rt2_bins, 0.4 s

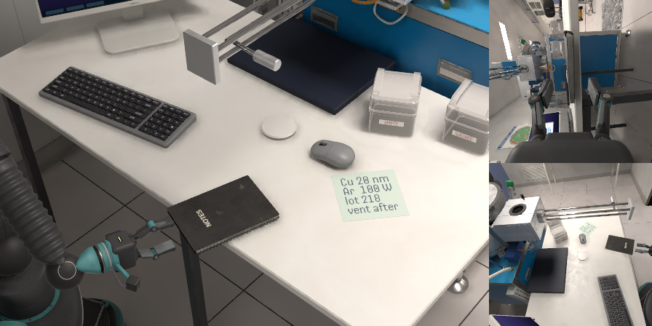R -71 -419 11, 44 -89 -9, -4 8 -100, 62. Camera -1168 -595 1218, 74 0 -68, -4 -100 -4

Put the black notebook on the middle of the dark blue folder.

0 132 120 130 128 128 128 102
